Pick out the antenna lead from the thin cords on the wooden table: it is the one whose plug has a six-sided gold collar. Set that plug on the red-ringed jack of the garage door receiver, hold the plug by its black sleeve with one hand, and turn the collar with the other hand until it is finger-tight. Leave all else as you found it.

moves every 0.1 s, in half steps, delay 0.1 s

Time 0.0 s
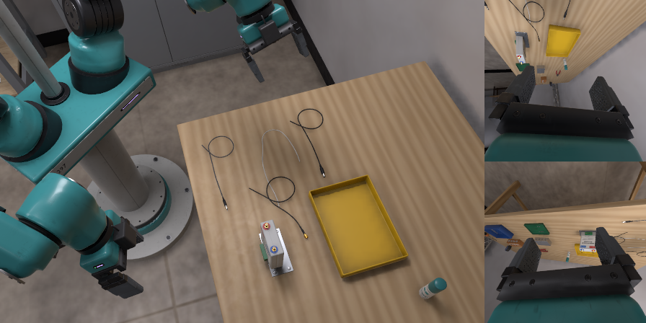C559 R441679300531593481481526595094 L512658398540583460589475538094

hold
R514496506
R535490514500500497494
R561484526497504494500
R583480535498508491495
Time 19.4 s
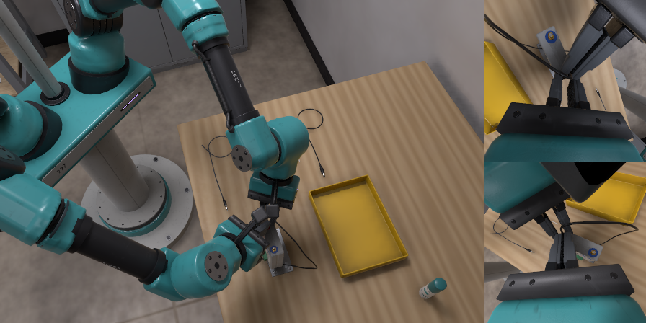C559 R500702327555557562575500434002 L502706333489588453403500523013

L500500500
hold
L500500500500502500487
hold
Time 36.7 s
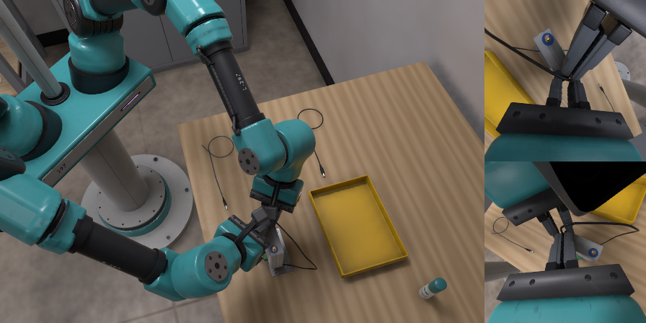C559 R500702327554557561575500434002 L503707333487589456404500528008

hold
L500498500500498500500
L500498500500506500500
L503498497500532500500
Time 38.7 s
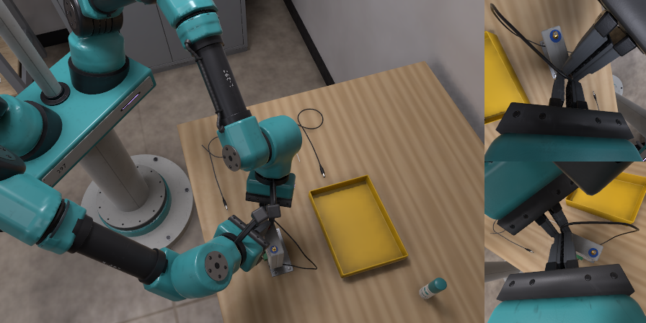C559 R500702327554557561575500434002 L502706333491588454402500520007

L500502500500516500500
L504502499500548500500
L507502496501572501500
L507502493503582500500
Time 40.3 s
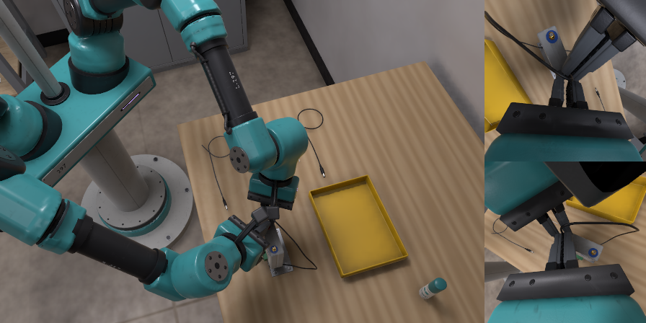C559 R500702327554557561575500434002 L502707333490589455402500522007

hold
hold
L501498499501528501500
L506498497501562501500
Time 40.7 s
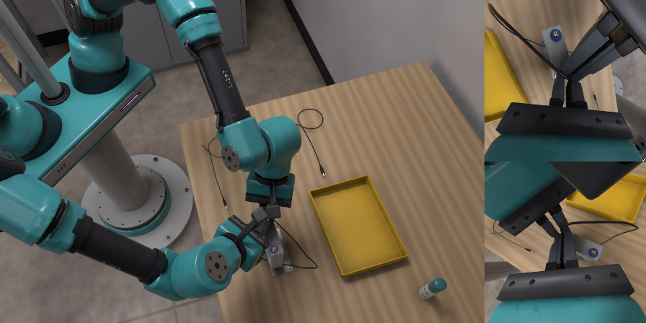C559 R500702327554557561575500434002 L502707333488589456404500527007

L509498495500578500500
L507498493499586499500
L508498490497594500500
L505498490500584500500
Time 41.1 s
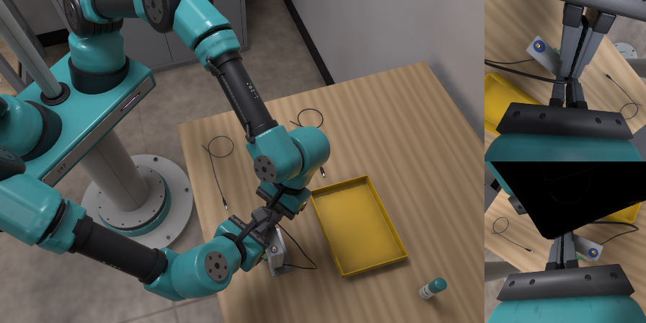C559 R500702327554557561575500434002 L504707331463589472439500579007

L502500493500560500500
L500500497499520499510
L497500503500474500506
L495500507500434500500
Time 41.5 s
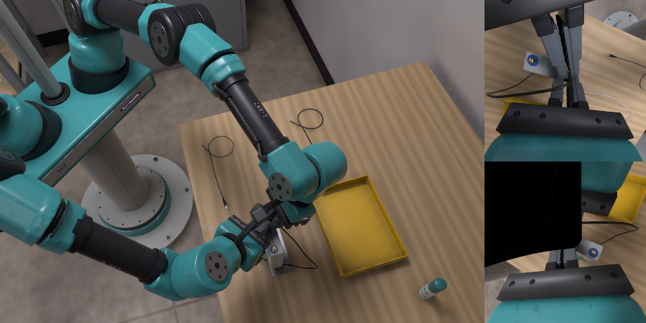C559 R500702327554557561575500434002 L504707331459589478452500588015

L495500510500410500500
L491500511500400500500
L490498507499406499500
L490498504499426499500
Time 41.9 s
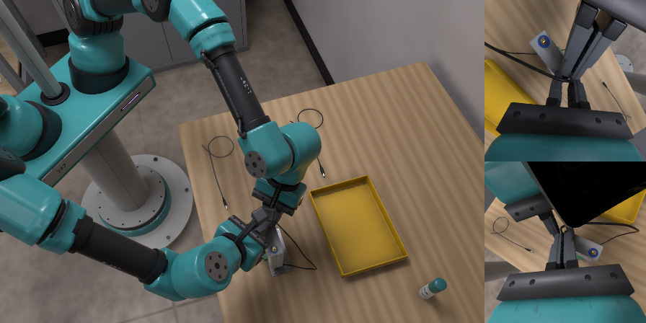C559 R500702327554557561575500434002 L503707333483589457407500537013

L494498500499460501500
hold
hold
hold
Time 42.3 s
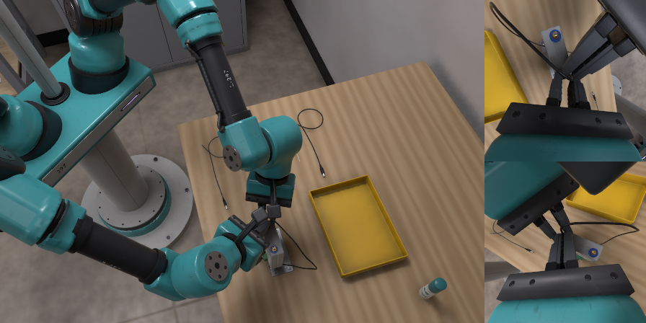C559 R500702327554557561575500434002 L502706333490588454402500520013

L500500500501500499487
hold
hold
hold
L500500500500510500500
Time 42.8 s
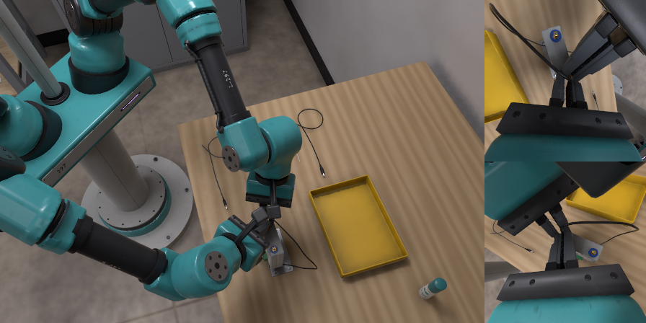C559 R500702327554557561575500434002 L502706333491589455402500520007

L504502499500540500500
L507502496500568500500
L509502495500580500500
L507502493501588499500
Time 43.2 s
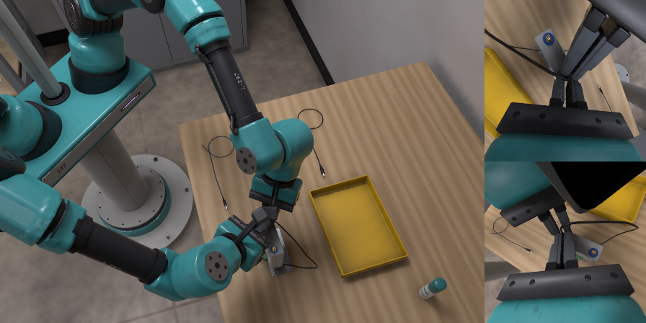C559 R500702327554557561575500434002 L503707332475589461415500553007

L506502492500592497500
L505502493499576499500
L502502496500544500510
L499502501500500500506
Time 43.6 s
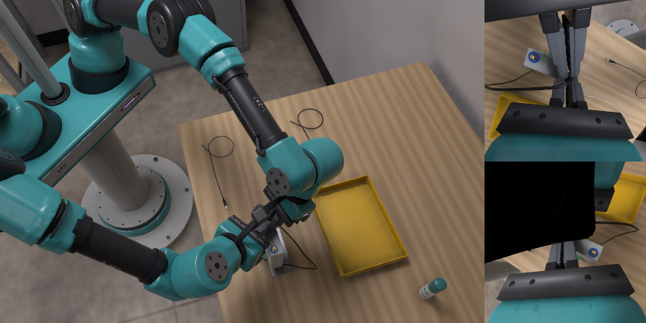C559 R500702327554557561575500434002 L505706330458589481458500591007

L497502506501456499500
L495500507501422499500
L491498508499404499500
L491496508499402499500
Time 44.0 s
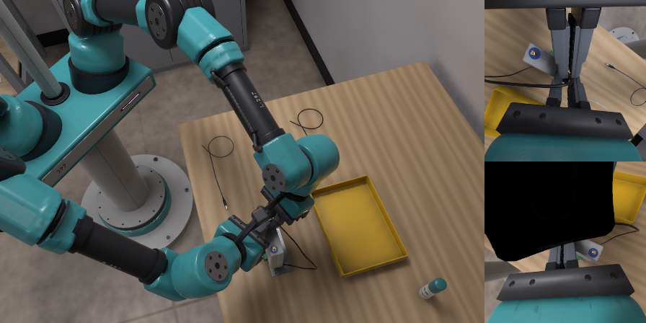C559 R500702327554557561575500434002 L504707332468589467428500569013

L490498507500410500487
L491500502499436501500
hold
L499498501500496500500
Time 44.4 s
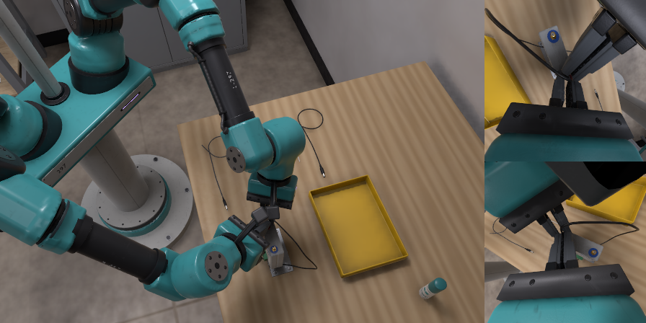C559 R500702327554557561575500434002 L502707333491589454402500520007

hold
L501498499500522500500
L506498497500554500500
L507498496500576500500
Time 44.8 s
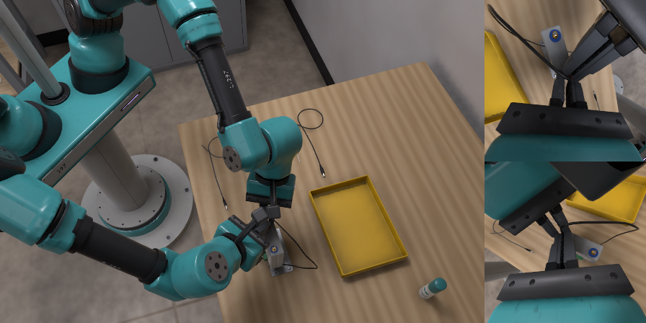C559 R500702327554557561575500434002 L503707333486589456405500531007

L507498493501586499500
L508500490500594500500
L506500492500588500500
L503500494499564499500
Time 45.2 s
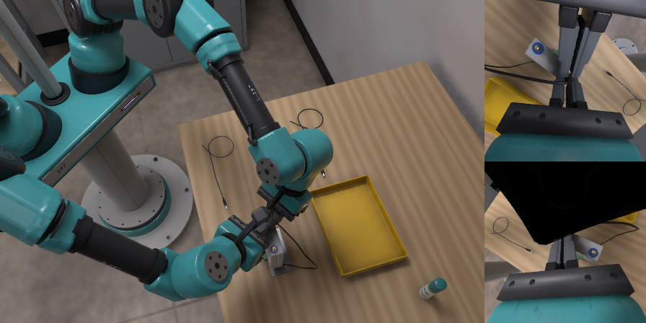C559 R500702327554557561575500434002 L505707331462589474443499582007

L500500497499528499510
L497500503500482500506
L495500507500442500500
L495500510500414500500
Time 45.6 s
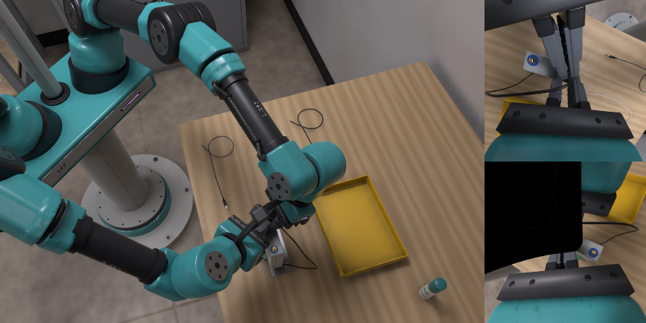C559 R500702327554557561575500434002 L504707331461589476448500585013

L492500510500402500500
L490498507500404500500
L490498504500420500487
L493498501499452499500
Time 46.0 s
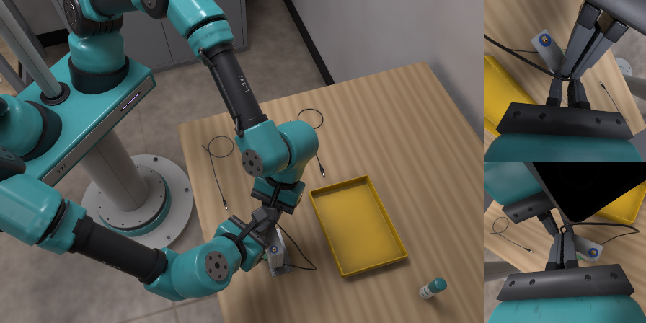C559 R500702327554557561575500434002 L503707333484589457406499533009

L497498500499484499500
hold
L500498500500508500500
L503498497501536501500
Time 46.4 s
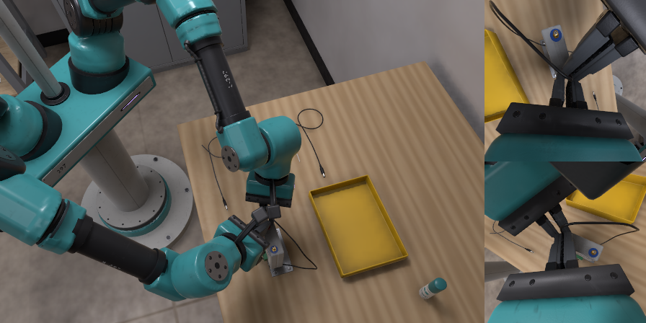C559 R500702327554557561575500434002 L502707333491589455402500520007

L507498496501564501500
L509500495500578500500
L509500492499590499500
L508500490499596499500
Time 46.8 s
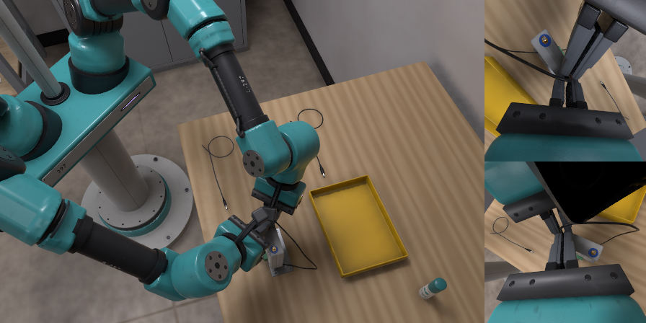C559 R500702327554557561575500434002 L504707332471589465422499563007

L503500492499580499500
L500500494500552500510
L499500499500508500506
L498502504500462500500
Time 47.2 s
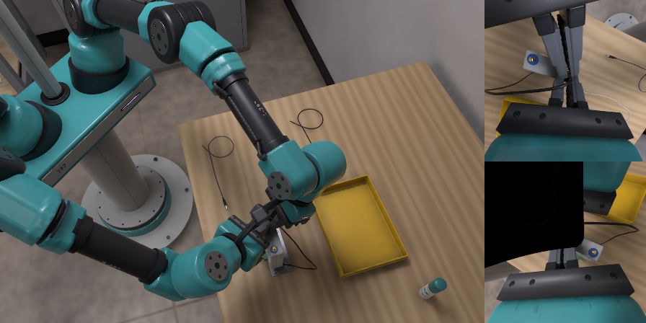C559 R500702327554557561575500434002 L505707330457589483461500592017

L497500508499428499500
L492500510499408499500
L491498508500402500500
L490498507500408500500
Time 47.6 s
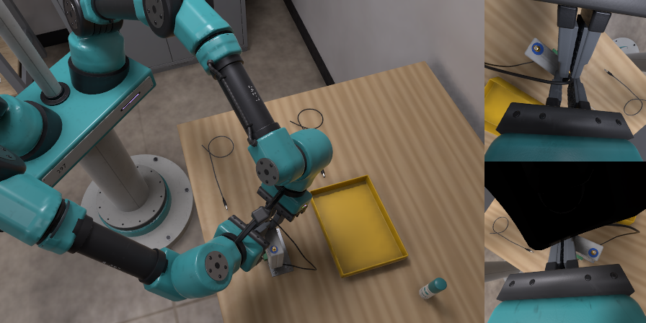C559 R500702327554557561575500434002 L503707332474589463418500558013

L491498502500430500487
L494498500500466500500
hold
hold
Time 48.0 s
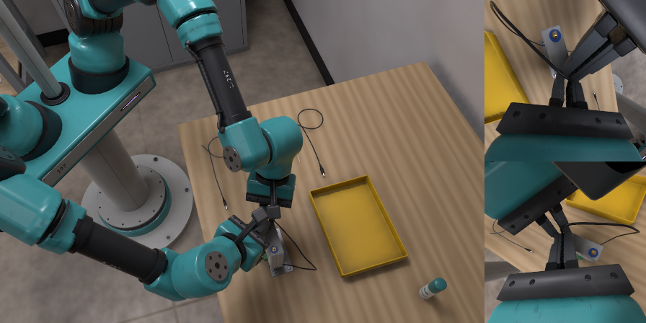C559 R500702327554557561575500434002 L502707333491589455402500520007

L500500500500516500500
L504500499500548500500
L507500496500572500500
L507502493500584500500
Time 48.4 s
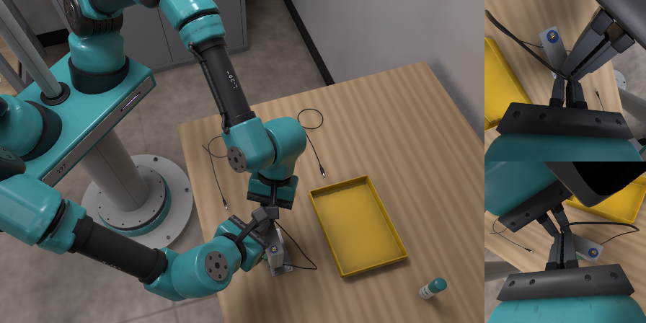C559 R500702327554557561575500434002 L503707332481589458409500541007

L508502490500592500500
L506502492500592500500
L505500493499568499500
R499500499 L502502496500538497510
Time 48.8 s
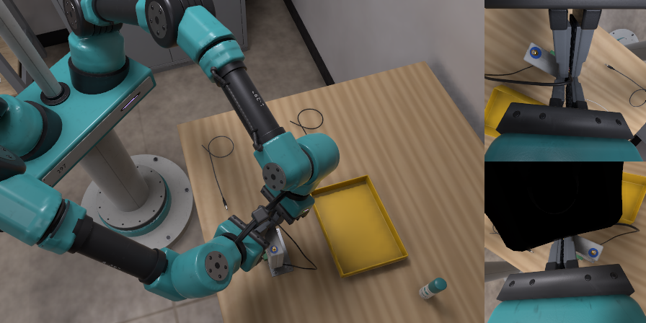C559 R500702327554557561575500434002 L505707331459589478452500588007

L499502501500492497506
L495502507500448500500
R500500500 L492500510500416500500
L491498508500400500500
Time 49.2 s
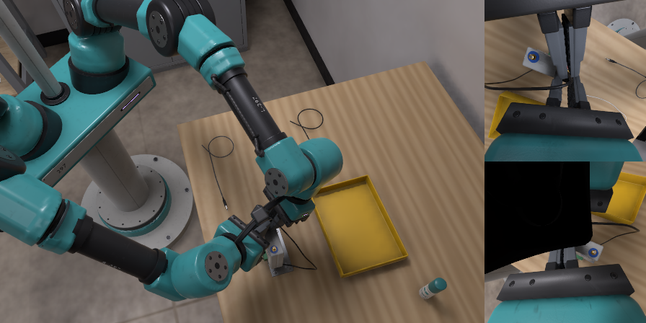C559 R500702327554557562575500434002 L504707331464589472438500578013

L491496508500404500500
L491498505499418499500
L493498501499448499500
hold
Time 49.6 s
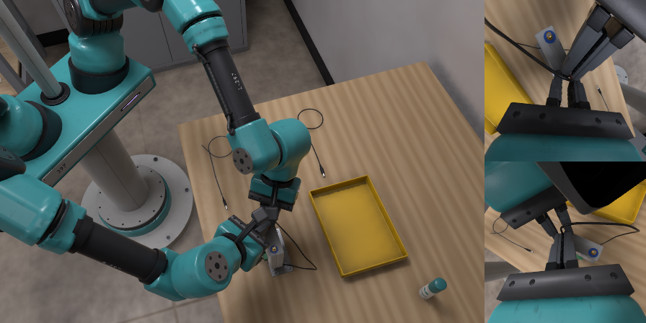C559 R500702327554557561575500434002 L502707333489589456403500524013

L501502501500496500500
L500502500
hold
L501500499500502500487
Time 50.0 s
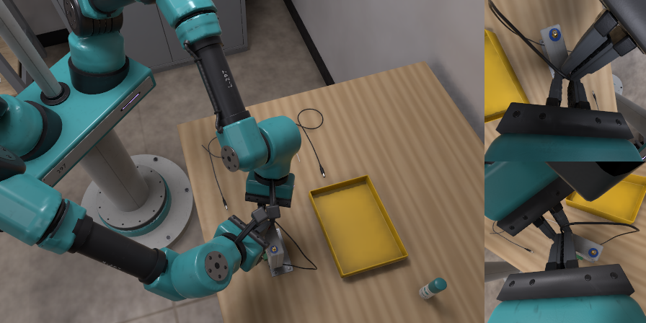C559 R500702327554557561575500434002 L502707333491589455402500520013

hold
L500500500
hold
L500500500500502500500
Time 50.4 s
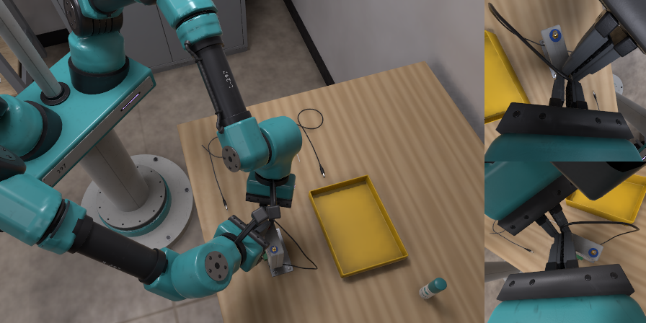C559 R500702327554557561575500434002 L502707333491589455402500520007

L501500499500530500500
L506500497500562500500
L509500495500578500500
L507500493501586499500
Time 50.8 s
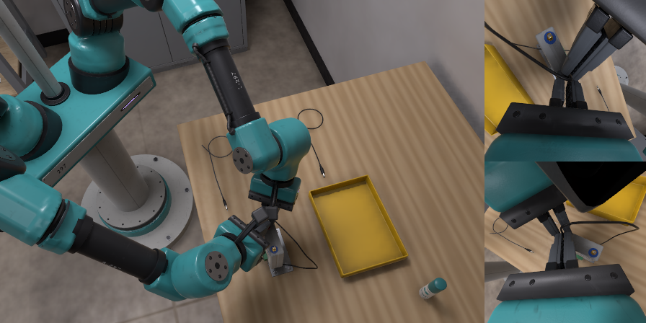C559 R500702327554557561575500434002 L503707332478589460413500549007

L508500490501594499500
L506500492500582500500
L502500493499556499510
L499500499499514499506
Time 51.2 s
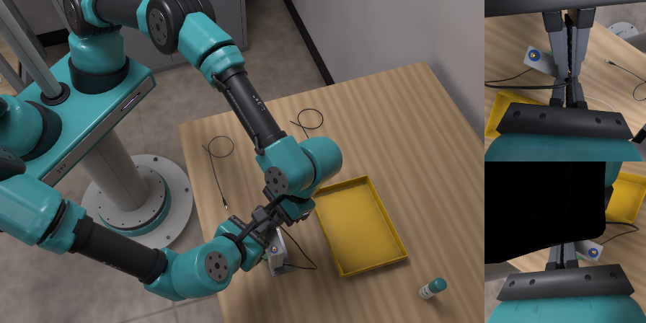C559 R500702327554557561575500434002 L505707331458589480457500590007

L498502504500468500500
L497500508500430500500
L492500510500406500500
L488498508500398500500
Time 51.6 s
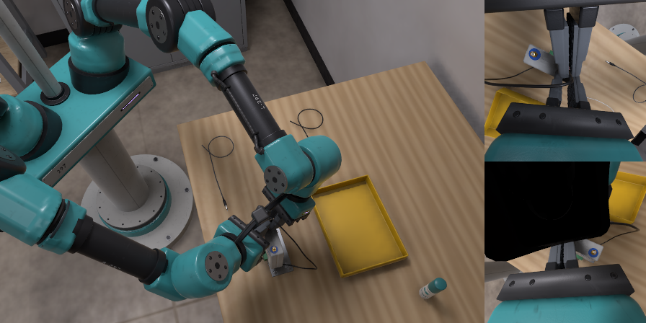C559 R500702327554557561575500434002 L504707332467589469432500573013

L490498507499406499500
L491498502499432499500
L494498503500466500500
L500498500500490500500
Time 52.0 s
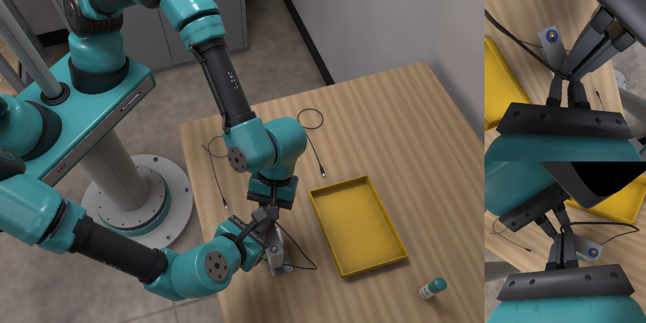C559 R500702327554557561575500434002 L502707333490589455402500522013

hold
hold
L500502500500500500487
hold
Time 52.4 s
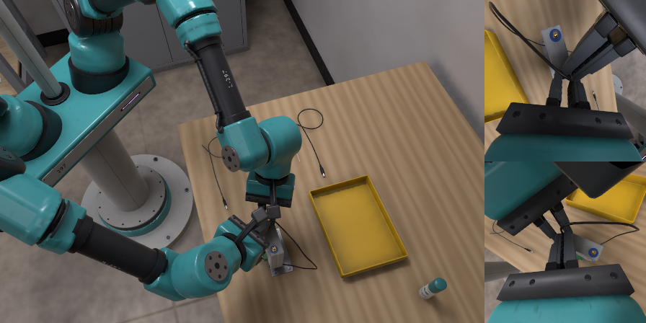C559 R500702327554557561575500434002 L502707333491589455402500520009

L500500500
hold
L500500500500510500500
L501500499500530500500
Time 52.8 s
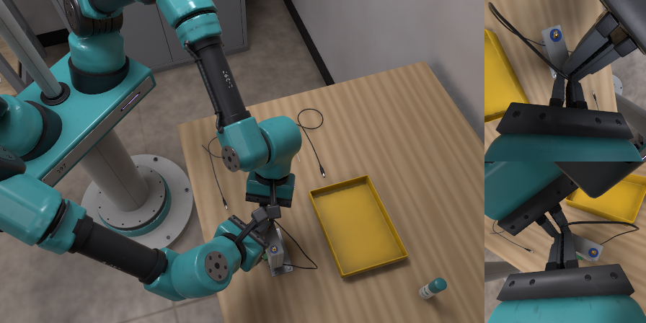C559 R500702327554557561575500434002 L502707333490589455402500522007

L504500499501544499500
L504500499501548499500
L503500497500540500500
L500500497500522500500
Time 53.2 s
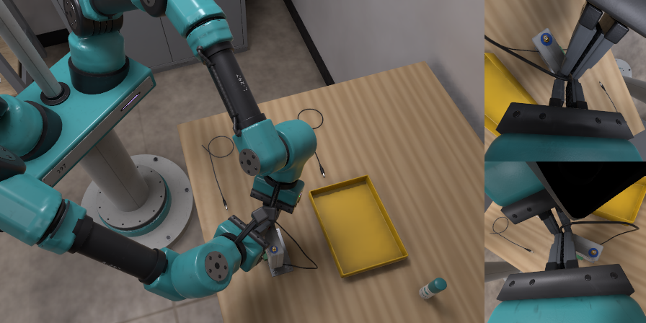C559 R500702327554557561575500434002 L503707332477589461414500551008

L499500499500508500510
L499500499500504500505
hold
hold
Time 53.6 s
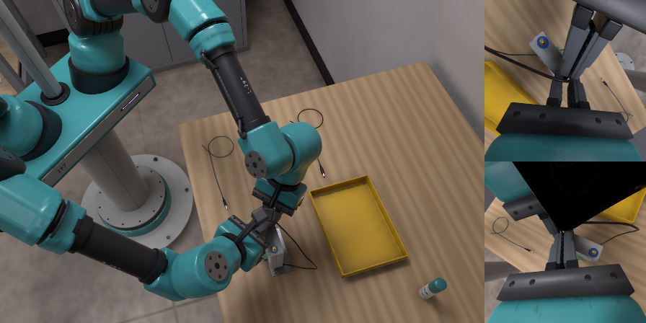C559 R500702327554557561575500434002 L503707332475589462416500555012

L503500503500500500508
R500498500 L504500507
L505500509
hold
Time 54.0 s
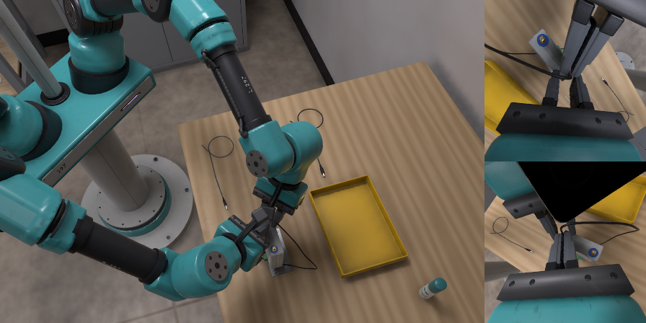C559 R500702327554557561575500434002 L504707333475589462416500555020

hold
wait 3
R500498500500500500512
hold
hold
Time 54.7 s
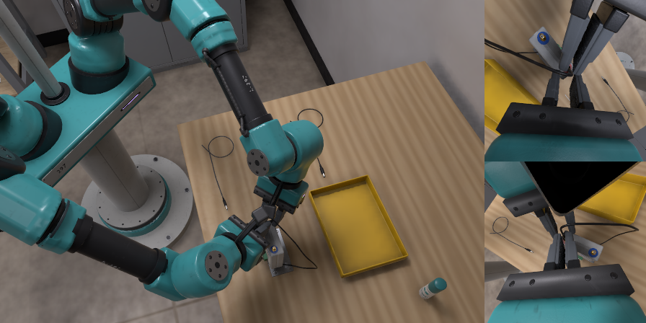C559 R500702327554557561575500434014 L504707333475589462416500555020

hold
R496498496500500500506 L504500504
R489496485 L511496515
R480486475500500500509 L517484528500500500509
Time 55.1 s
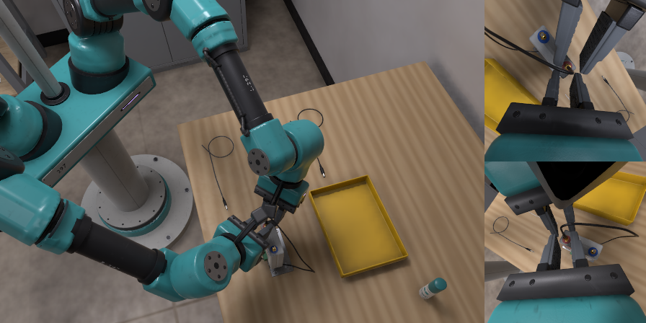C559 R499701325554557561575500434020 L505706335475589462416500555020

R469468466 L525466539
R461448457500500500511 L532450550500500500517
R456438448 L536440557
R458440451500500500507 L533440554500500500507
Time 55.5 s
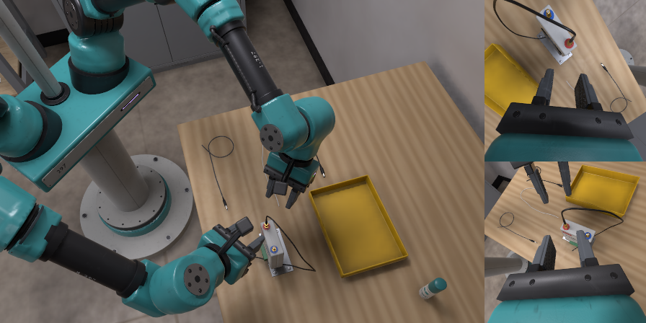C559 R491691316555557561575500434040 L512696345475589462416500554040

R466454463 L526452541
R478470476 L519470526
L508488512
R499498499
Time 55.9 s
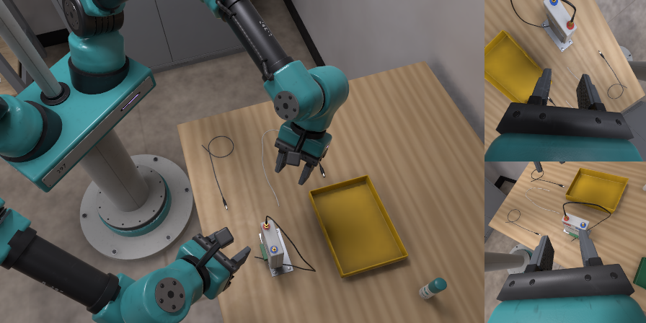C559 R486684311555557561575500434045 L516689351475589462416500555045

hold
hold
L500500500
R500500500
